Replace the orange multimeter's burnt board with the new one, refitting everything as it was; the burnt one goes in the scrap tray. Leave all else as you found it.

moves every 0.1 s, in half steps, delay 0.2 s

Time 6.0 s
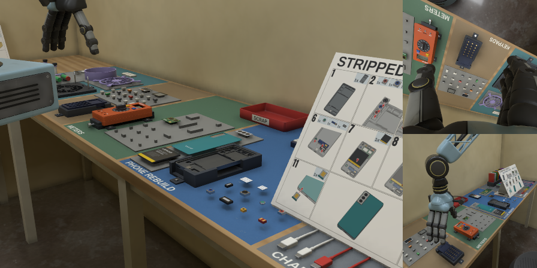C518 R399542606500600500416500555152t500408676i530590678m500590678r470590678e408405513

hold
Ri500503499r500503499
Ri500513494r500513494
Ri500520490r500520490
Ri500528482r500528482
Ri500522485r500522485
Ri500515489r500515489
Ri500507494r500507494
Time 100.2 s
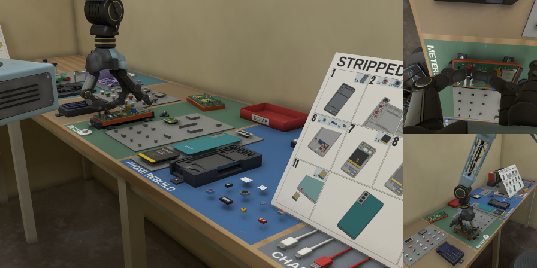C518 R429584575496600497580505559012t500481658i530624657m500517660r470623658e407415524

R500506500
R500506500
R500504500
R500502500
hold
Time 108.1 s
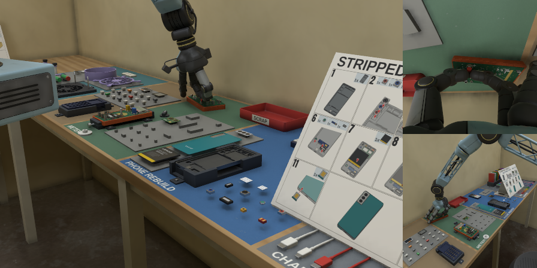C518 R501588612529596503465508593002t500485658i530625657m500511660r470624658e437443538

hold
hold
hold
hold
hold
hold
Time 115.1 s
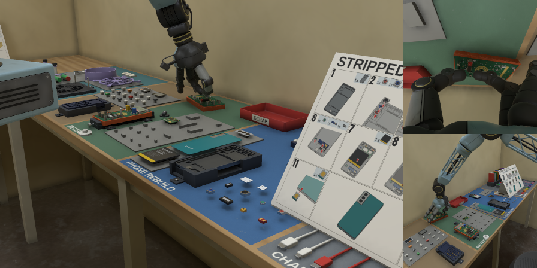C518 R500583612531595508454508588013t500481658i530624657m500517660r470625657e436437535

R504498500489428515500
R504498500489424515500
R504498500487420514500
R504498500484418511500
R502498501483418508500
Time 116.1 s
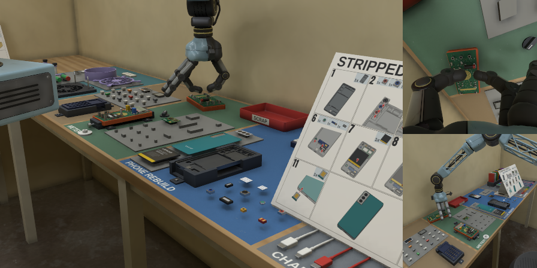C518 R501581612500600503403501474013t500480658i530624657m500517660r470625657e475448517

hold
hold
hold
hold
hold
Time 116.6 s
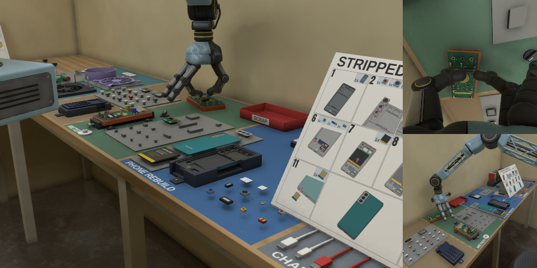C518 R501584611500600500407500463013t500480658i530624657m500517660r470625657e476451518

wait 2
R500508500
R500514500
R500518500
R500518500500498500500
R501520498
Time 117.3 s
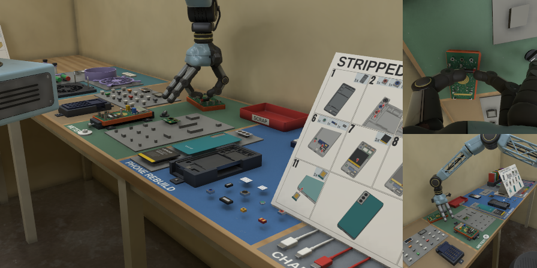C518 R501586612500600500407500464013t500480658i530624657m500517660r470625657e476452518

R501524498
R501526498
R500526500t500499502
R500526500t500500501i500499501m500499501
R501524498t500503500i500494505m500494499r500497503
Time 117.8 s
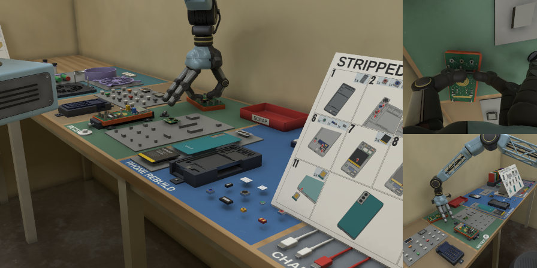C518 R501588612500600500407501463011t500482656i530624657m500516658r470625657e476454519

R501510498t500507498i500493506m500487496r500494505
R501494498t500512496i500492506m500481492r500492507
R498482499i500492506r500492506
R498470499t500494504i500507494m500510506r500505495
R500480500m500511506
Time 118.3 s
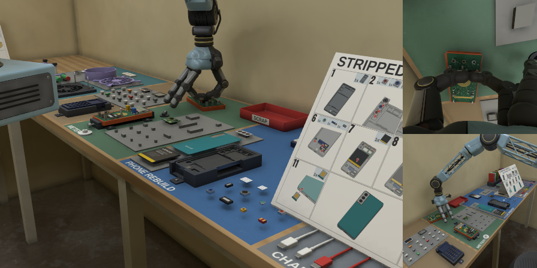C518 R501588611500600500407500463000t500488654i530617663m500506654r470618663e476454519

hold
R500500500
Ri500501499
hold
hold
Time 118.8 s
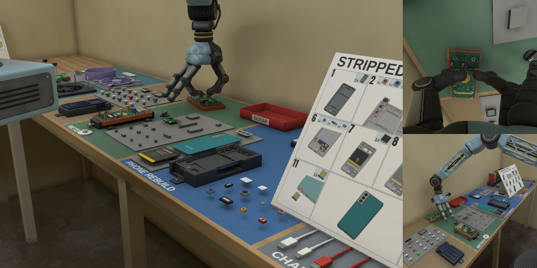C518 R501584612500600500407500463012t500482657i530625657m500517660r470624657e476451518

hold
R498486499t500498500m500502500
R493474495500502500500
R470466478500510500500
R439470459500522500500
R414480443500542500500
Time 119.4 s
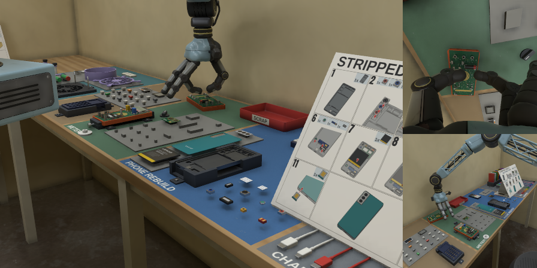C518 R500581611500600500407500464015t500480657i530625657m500518660r470624657e475449517

R400490433500560500500
R395498431500570500500
R395498431498572499500
R395498431498574499500
R395500431498574499500e404440504
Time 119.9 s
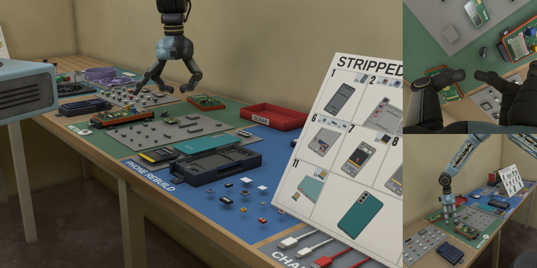C518 R477577595501600501401501510016t500479657i530625657m500519660r470624657e462429513

R398500430498572499500e405446503
R399500432498570499500e410454500
R409502439497558501500e422464499
R419504445497544501500e435474498
R436514457497528501500
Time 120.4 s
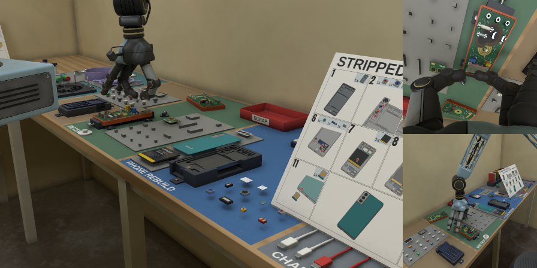C518 R450578577502600499427502569016t500479657i530625657m500519660r470624657e438414514

R453522467500514500500
R475524483500504500500
R490520493
hold
hold
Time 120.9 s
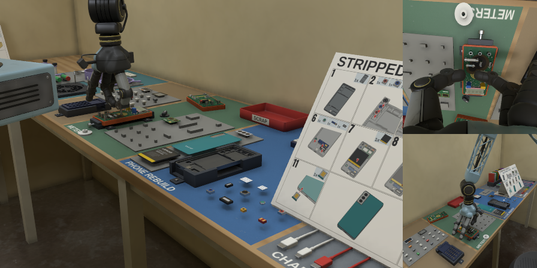C518 R437582568502600498441503580016t500479657i530625657m500519660r470624657e427411515

R500500500
hold
hold
hold
hold
hold
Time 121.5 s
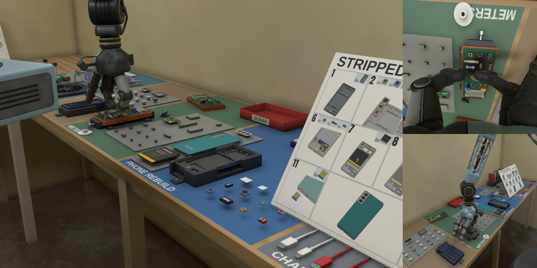C518 R437583568502600498440503580016t500479657i530625657m500519660r470624657e427412516

hold
R500506500
R502512501
R503514499
R503510499
R501508498
R500506500
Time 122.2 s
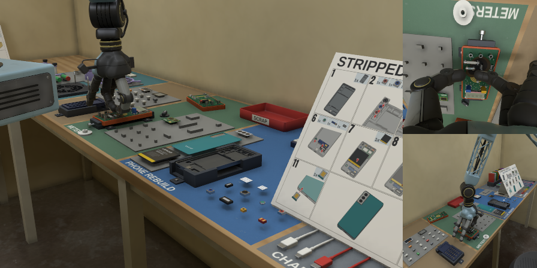C518 R438585568502600498440503580016t500479657i530625657m500519660r470624657e427413517

R500506500
R500504500
hold
hold
hold
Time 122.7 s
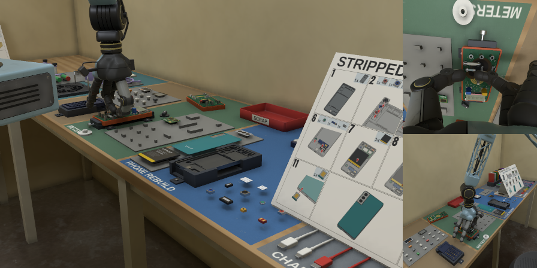C518 R438587568502600498440503580016t500479657i530625657m500519660r470624657e427414518

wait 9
R500498500
hold
R500502500
hold
hold
hold
hold
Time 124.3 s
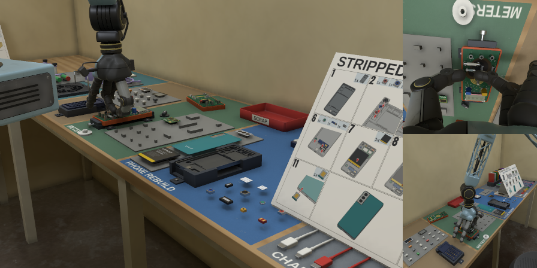C518 R438587568502600498440503580016t500479657i530625657m500518659r470624657e427414518

Rm500501501
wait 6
Rt500503500m500497500
Rt500505500m500495500
hold
Rt500501500m500501500
Rt500502498i500498502m500495497r500498502
Rt500505496i500493506m500489494r500495504
Rt500508495m500485492r500493506
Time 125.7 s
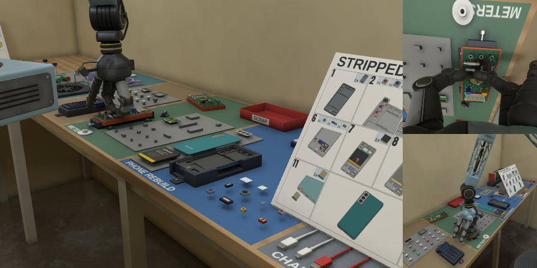C518 R438587568502600498440502580012t500481658i530625657m500517660r470624657e428414518

Ri500492506r500492506
R500498500i500492506r500492506
R500494500i500492506r500492506
R500492500i500492505r500492505
Rt500509495i500492505r500492505
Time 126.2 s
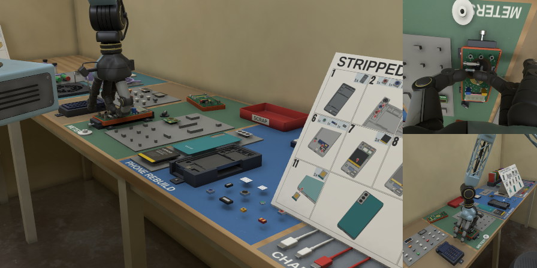C518 R438587568502600498440503580012t500481658i530616664m500517660r470616664e427414518

Ri500492505r500492505
Ri500492505r500492504
Ri500492505m500486493r500492504
Ri500509495r500509495
Ri500509495r500509495
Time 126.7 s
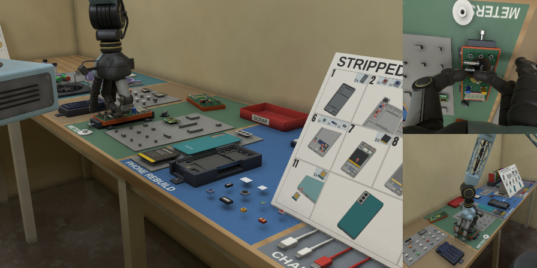C518 R438586568502600498440503580012t500481658i530604672m500517660r470604671e427414518

Ri500509495r500509495
Ri500505496r500508494
Ri500505496r500508494
Ri500505496r500508494
Ri500508494r500507495
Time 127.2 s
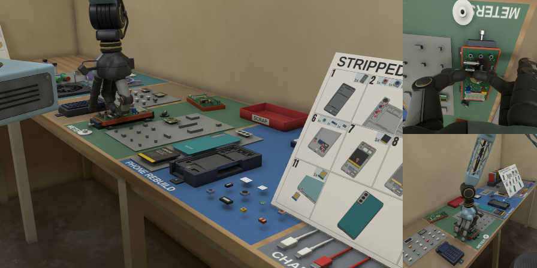C518 R438586568502600498440503580012t500481658i530611668m500517660r470611667e427414518

hold
hold
hold
R500488500
R504474502
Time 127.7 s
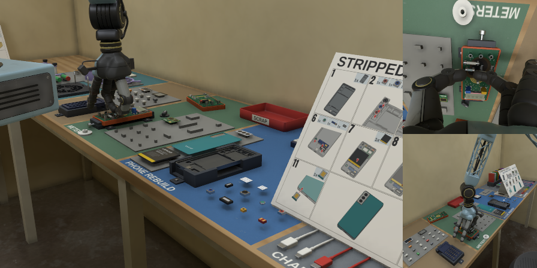C518 R438586568502600498440503580012t500481658i530620661m500517660r470622659e427414518

R524460515500496500500
R547458531499488502500
R575470552497470501500
R594486565498454499500
R602498572498442499500
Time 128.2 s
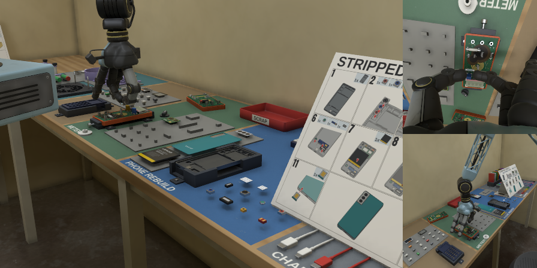C518 R444578573502600498435503576012t500481658i530620661m500517660r470622659e430411514

R604502573500436500500
R604502571501434498500
R602500570501434498500
R602500570501434498500
R602500570501434498500
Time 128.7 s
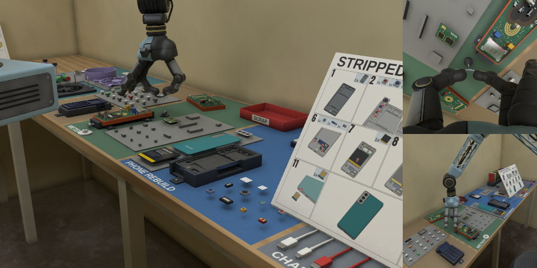C518 R470577591503600498405504531012t500481658i530620661m500517660r470622659e450422515

R602502570503436499500
R599502569503440499500
R594506565503452497500
R582512557502466496500
R557526540501480498500
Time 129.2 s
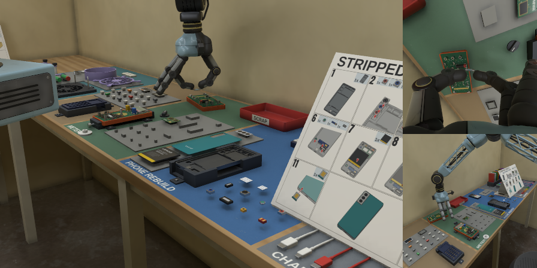C518 R497577610504600500403504475012t500481658i530620661m500517660r470622659e469440517

R531538524
R511536509
R501524503
R497510501
hold
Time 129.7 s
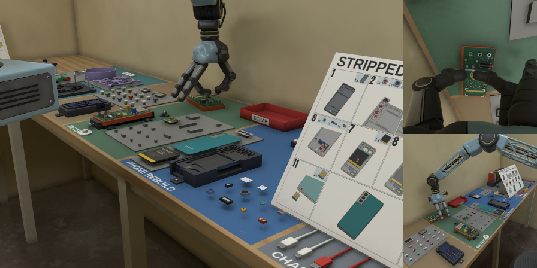C518 R508584617504600501407504463012t500481658i530620661m500517660r470622659e476456521

hold
R500500500
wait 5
R500504500
R500508500
R500510500
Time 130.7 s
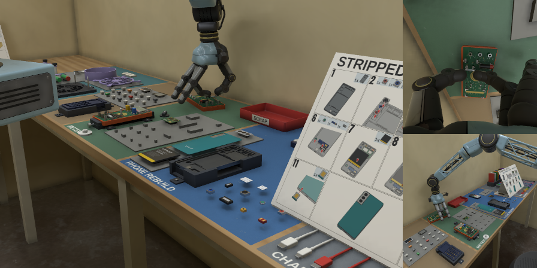C518 R507585617505600502407505464012t500481658i530620661m500517660r470622659e476456521

R500508500
R500508500
R500508500
R500506500
hold
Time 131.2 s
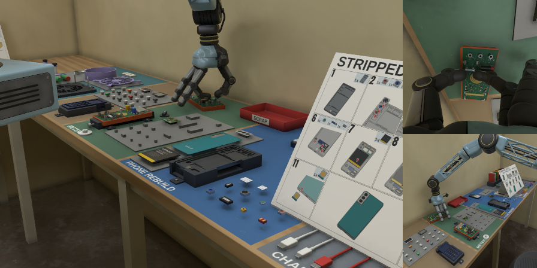C518 R507588617505600501407505464012t500481658i530620661m500517660r470622659e476458522

R501500498
hold
hold
R500500500
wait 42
Rt500508496i500503497m500487494r500504496
Rt500504498i500501499m500494497r500502498
Rt500499500i500499500m500500499r500499501
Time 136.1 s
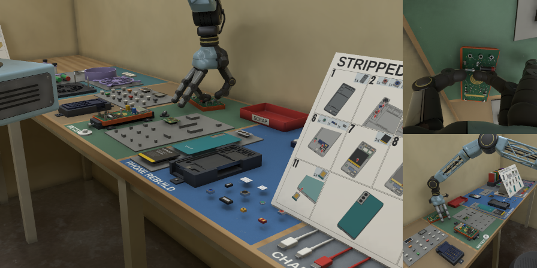C518 R508589617505600502407505464012t500481658i530620661m500517660r470622659e476458522

Ri500499501m500501500r500498502
Rt500499500
Rt500498500m500502500
Ri500501499r500501499
Ri500502498r500502499
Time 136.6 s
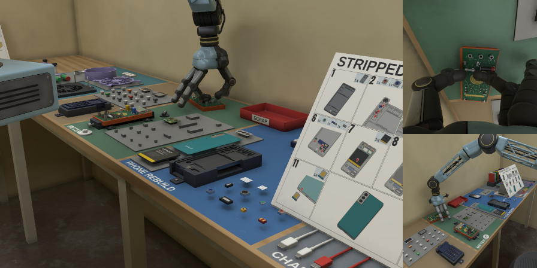C518 R508589617505600502407505464013t500481658i530621661m500517660r470622659e476458522

Ri500503497r500502498
R500490500i500503497
R500476500r500501499
R485456489500502500500i500502499
R463442475500506500500
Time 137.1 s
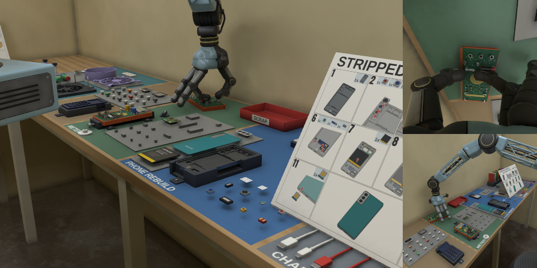C518 R508588617505600501407505464016t500479658i530623658m500519660r470623658e476458522

R434450456500520500500
R409474439499538502500
R396494429499552502500
R393498425499560502500
R393498425500564504500
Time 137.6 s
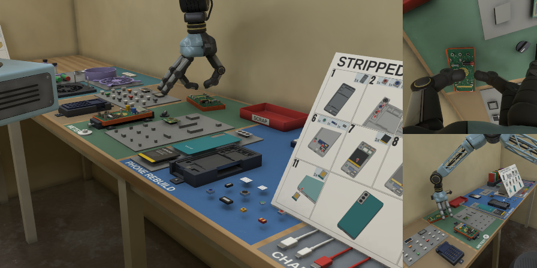C518 R495578609505600501403505477016t500479658i530625657m500519660r470625657e469441517

R393500425500564504500
R394500423498564504500e419438496
R391500425498564504500
R392500427499564502500
R395500426499564502500
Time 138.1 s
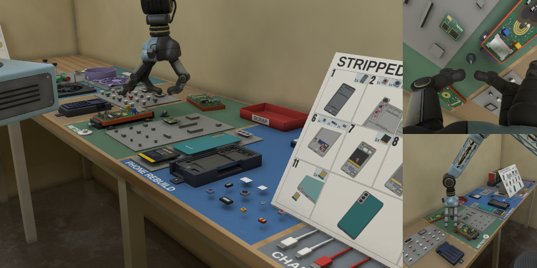C518 R468578589503600500406503533016t500479658i530625657m500519660r470625657e451422514

R398500430499556502500
R406502435499544502500
R425510446499528502500
R441518459499514502500
R464522473499506502500
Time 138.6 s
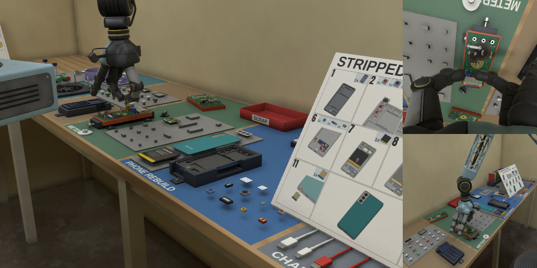C518 R441578571502600500435502576016t500479658i530625657m500519660r470625657e430410512

R483520488
R496514498
hold
hold
hold
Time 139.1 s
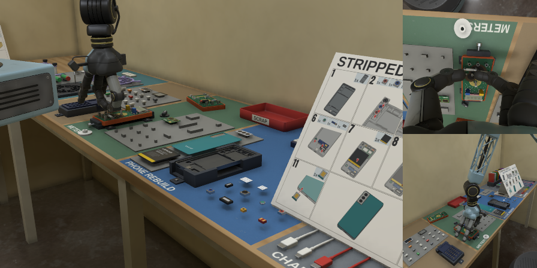C518 R432582565501600499441501581016t500479658i530625657m500519660r470625657e425410514

hold
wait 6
R501506498t500498500m500503501
R501512498t500494500m500506501
R500514500m500506500
R500512500
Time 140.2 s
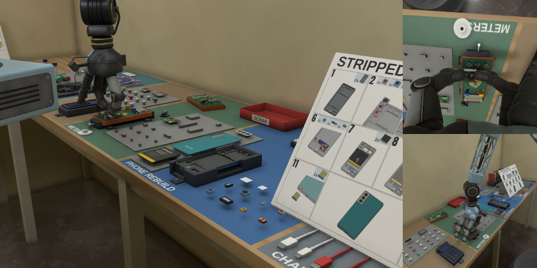C518 R432583565501600499440501580017t500479658i530625657m500519660r470625657e425410514

R500508500
R500508500
R500506500
R500504500
R500502500
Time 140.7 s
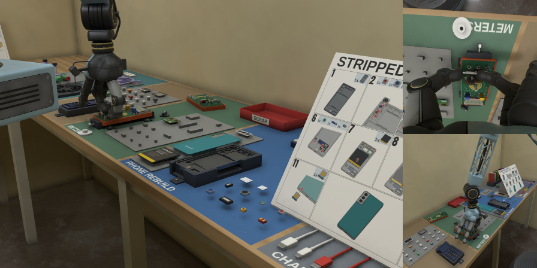C518 R432586565501600499440501580028t500473658i530625657m500525660r470625657e425412517

hold
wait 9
Rt500506500m500497500
Rt500507500m500495500
hold
Rt500500499m500499499
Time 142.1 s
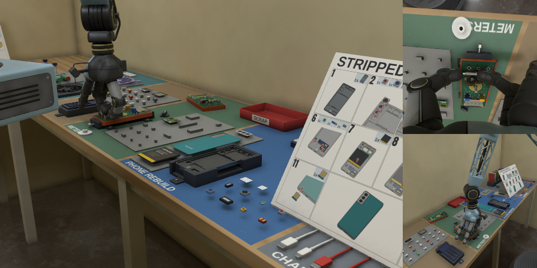C518 R432586565501600499440501580027t500474658i530625657m500525660r470625657e425412517

Rt500503497i500498502m500493497r500497503
Rt500506496i500494505m500488494r500493506
Rt500509495i500493506m500485493r500493506
Ri500492506r500492506
R500498500i500492506r500492506
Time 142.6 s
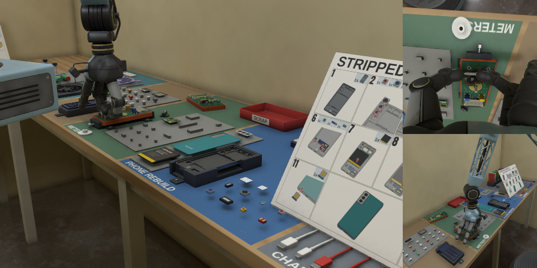C518 R432586565501600499440501580024t500476658i530621660m500523660r470621660e425412517

R500492500i500492506m500485493r500492506
R500492500i500492505r500492505
R501494498i500492505r500492505
Ri500492505r500492505
Ri500492505r500492505
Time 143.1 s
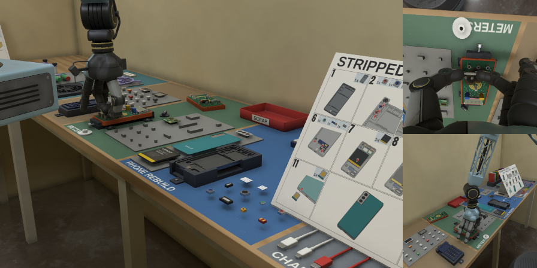C518 R432585565501600499440501580024t500476658i530609669m500523660r470609669e425412516

Ri500492504r500492504
Ri500509494r500509495
Ri500509495r500509495
Ri500509495r500509495
Ri500508494r500506496
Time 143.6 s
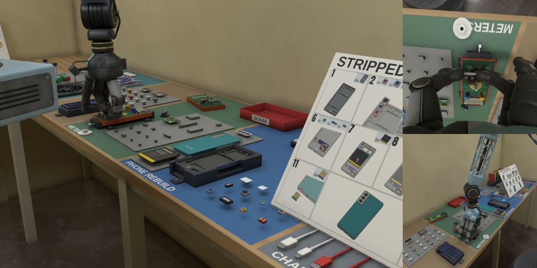C518 R432585565501600499440501580024t500476658i530605671m500523660r470606671e425412516

Ri500508494r500506496
Ri500508494
Ri500508494r500503497
hold
hold
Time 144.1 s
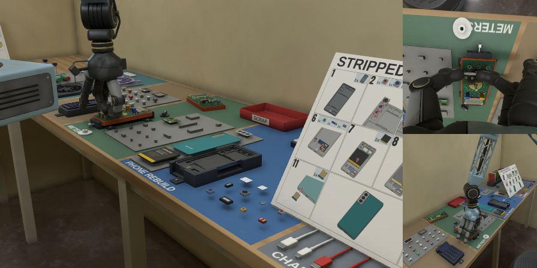C518 R432585565501600499440501580024t500476658i530618663m500523660r470615666e425412516

hold
R500486500
R505472504
R530460517500494500500
R561460535500484500500
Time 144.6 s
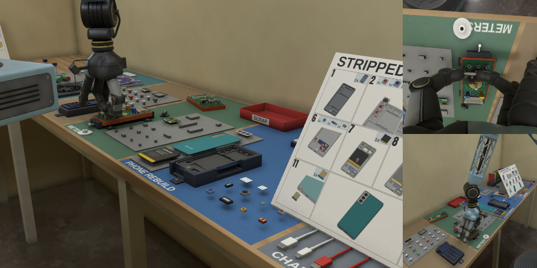C518 R432584565501600499440501580024t500476658i530622660m500523660r470611668e425411515

R589474551497468501500
R605490560497454501500
R611500565500442500500
R613500566500438500500
R612500564501436498500
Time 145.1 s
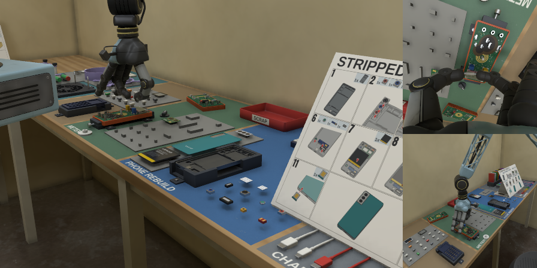C518 R451577576501600498421502562024t500476658i530622660m500523660r470611668e437412512

R611502566501436498500e579554504
R611502565503436499500e577558503
R611500566502436501500e575564502
R612500564501436498500e574570501
R609500565501440498500e567574505
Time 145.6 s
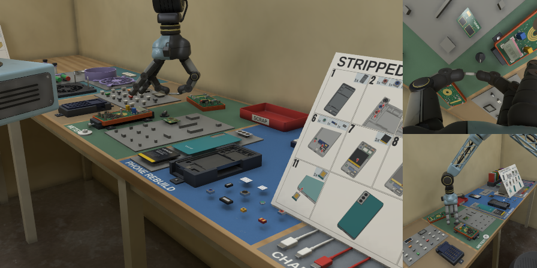C518 R480577594502600499400502508024t500476658i530622660m500523660r470611668e460426512

R603504560503452499500
R592512555503466499500
R564528539501480498500
R536538522
R513536510
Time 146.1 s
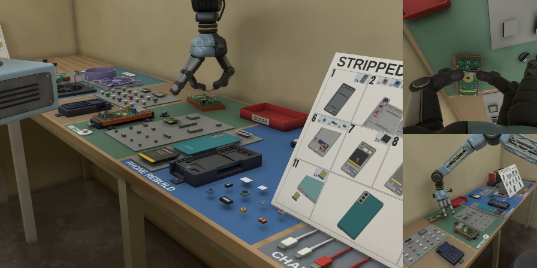C518 R507578609501600500406501465024t500476658i530622660m500523660r470611668e476446514

R505524504
hold
R498504499503500499500
hold
hold
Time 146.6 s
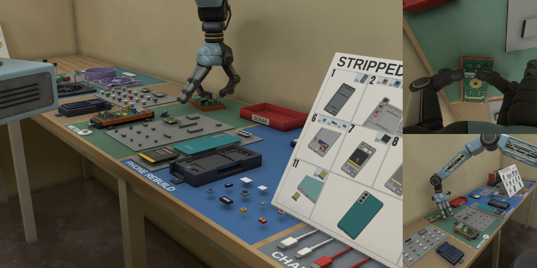C518 R510585611502600500407502464024t500476658i530622660m500523660r470611668e479454517

hold
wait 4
R500506500
R500512500
R500514500
R500510500
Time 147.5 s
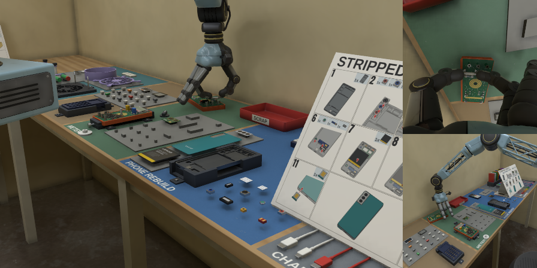C518 R510586611502600501407502464024t500476658i530622660m500523660r470611668e479454517

R500506500
R500506500
hold
hold
hold
